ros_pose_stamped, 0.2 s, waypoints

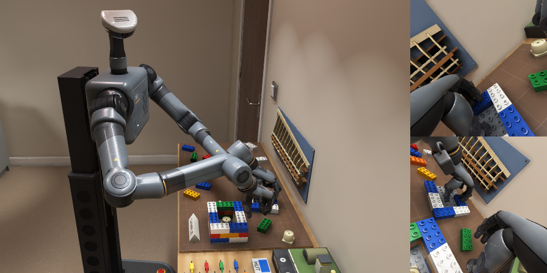R 584 -270 105, -1 0 -100, 84 54 -1, 42, tips 16 18 124, 26 76 125, 6 76 125, -13 40 66. L 634 -86 51, 6 -1 -100, -100 -1 -6, 43, tips 16 -17 124, 26 -76 124, 6 -77 123, -13 -40 66. Base. Camera 476 -1284 825, -7 91 -40, 100 8 2
right_pose: {position: {x: 0.5840, y: -0.2699, z: 0.1052}, orientation: {x: -0.480, y: -0.877, z: 0.002, w: 0.002}}
right_gripper: {position: 0.0417}
right_thumb: {thumb_x: 0.0165, thumb_y: 0.0177, thumb_z: 0.1236}
right_index: {index_x: 0.0262, index_y: 0.0760, index_z: 0.1249}
right_middle: {middle_x: 0.0056, middle_y: 0.0758, middle_z: 0.1247}
right_ring: {ring_x: -0.0131, ring_y: 0.0401, ring_z: 0.0665}
left_pose: {position: {x: 0.6341, y: -0.0862, z: 0.0511}, orientation: {x: -0.709, y: 0.705, z: -0.027, w: 0.017}}
left_gripper: {position: 0.0431}
left_thumb: {thumb_x: 0.0164, thumb_y: -0.0169, thumb_z: 0.1236}
left_index: {index_x: 0.0262, index_y: -0.0758, index_z: 0.1241}
left_middle: {middle_x: 0.0056, middle_y: -0.0771, middle_z: 0.1230}
left_ring: {ring_x: -0.0131, ring_y: -0.0404, ring_z: 0.0663}
base: {forward: 0.0000, left: 0.0000, turn_left: 0.000}

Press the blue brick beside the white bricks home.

right_pose: {position: {x: 0.5878, y: -0.2710, z: 0.1032}, orientation: {x: -0.484, y: -0.875, z: 0.002, w: 0.003}}
right_thumb: {thumb_x: 0.0166, thumb_y: 0.0177, thumb_z: 0.1235}
right_index: {index_x: 0.0259, index_y: 0.0756, index_z: 0.1248}
right_ring: {ring_x: -0.0132, ring_y: 0.0399, ring_z: 0.0667}
left_pose: {position: {x: 0.6306, y: -0.0862, z: 0.0324}, orientation: {x: -0.708, y: 0.707, z: -0.007, w: -0.001}}
left_gripper: {position: 0.0430}
left_thumb: {thumb_x: 0.0165, thumb_y: -0.0170, thumb_z: 0.1236}
left_index: {index_x: 0.0265, index_y: -0.0770, index_z: 0.1251}
left_middle: {middle_x: 0.0056, middle_y: -0.0755, middle_z: 0.1253}
left_ring: {ring_x: -0.0132, ring_y: -0.0403, ring_z: 0.0662}
base: {forward: 0.0000, left: 0.0000, turn_left: -0.001}
